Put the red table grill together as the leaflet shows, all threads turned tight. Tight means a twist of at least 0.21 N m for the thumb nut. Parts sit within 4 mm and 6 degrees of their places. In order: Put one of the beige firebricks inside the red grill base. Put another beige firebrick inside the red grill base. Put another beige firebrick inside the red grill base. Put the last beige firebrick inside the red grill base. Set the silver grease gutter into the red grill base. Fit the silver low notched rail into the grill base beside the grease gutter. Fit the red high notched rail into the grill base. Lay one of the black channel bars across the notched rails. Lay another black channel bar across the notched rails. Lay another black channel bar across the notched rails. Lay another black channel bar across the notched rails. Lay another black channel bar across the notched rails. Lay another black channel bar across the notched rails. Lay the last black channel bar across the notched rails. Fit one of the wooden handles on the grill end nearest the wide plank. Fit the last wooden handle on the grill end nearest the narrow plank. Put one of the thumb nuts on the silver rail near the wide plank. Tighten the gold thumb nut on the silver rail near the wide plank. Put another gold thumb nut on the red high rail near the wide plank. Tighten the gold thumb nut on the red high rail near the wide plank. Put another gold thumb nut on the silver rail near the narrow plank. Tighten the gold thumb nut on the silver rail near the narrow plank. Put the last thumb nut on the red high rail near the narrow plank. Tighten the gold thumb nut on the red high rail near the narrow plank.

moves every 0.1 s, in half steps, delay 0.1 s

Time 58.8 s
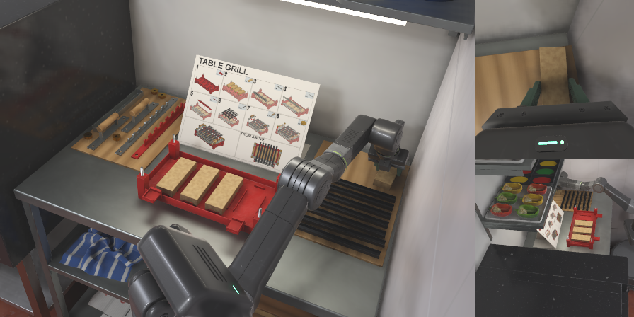C538 R637734544534586538586488450055e549676458

R497498499500500500490
R497498499500500500490
R497498499500500500490
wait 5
R497468499
R492438496
R472416486
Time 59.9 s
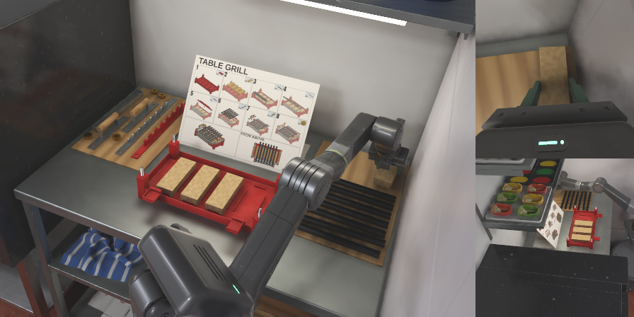C538 R636729544534586537586488450055e549675458

R447416473501498497500
R424430462
R412452455500496500500
R405472453
R402478452500498500500
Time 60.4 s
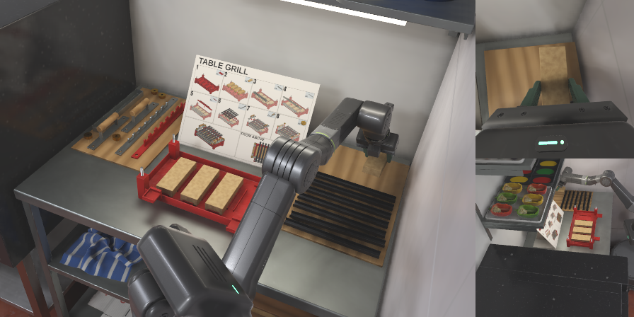C538 R617715535534586538587488452055e534650445

R402482450500498500500
R400482453500496500500
R401482455
R400480459500498500500
R397478462500496500500
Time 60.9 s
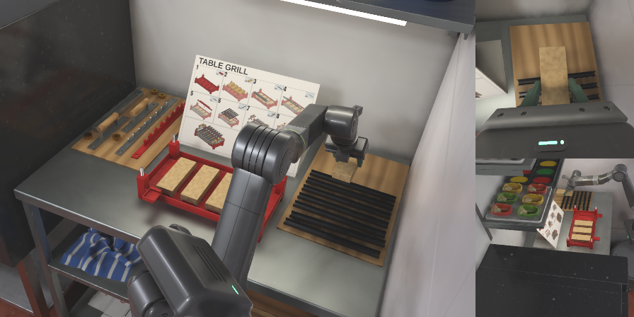C538 R590711522533586539588487454055e517633430

R396474467
R398470472500498500500
R398466479501496502500
R398464483
R397462481500498500500
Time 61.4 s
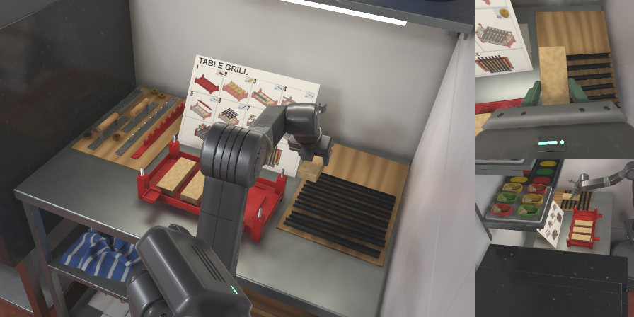C538 R563703516531586540589488456055e503624415

R398466477500496500500
R400470470
R403478460500498500500
R405486455500498500500
R412514455
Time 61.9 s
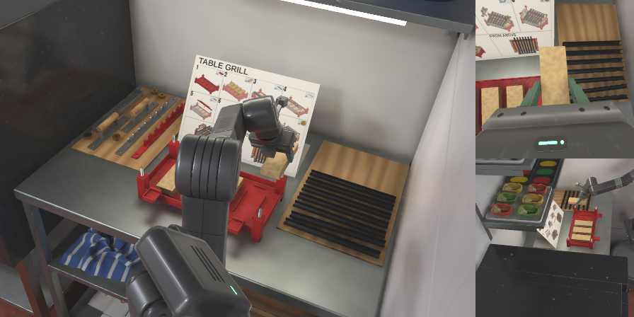C538 R536697507531586541590487458055e494619399

R423544458500498500500
R444574470
R464590480
R482594489
R492582494
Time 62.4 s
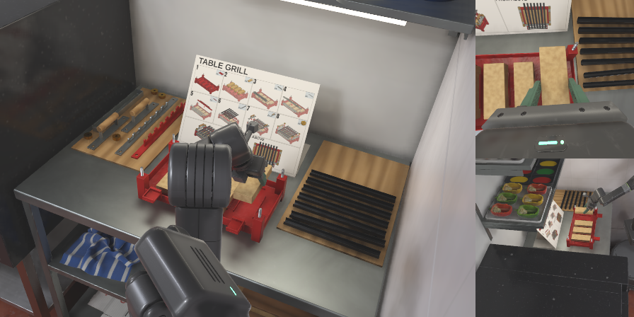C538 R523717500531586541590487459055e492619398

R497558497
R499534496
R499516498
R499508498
hold
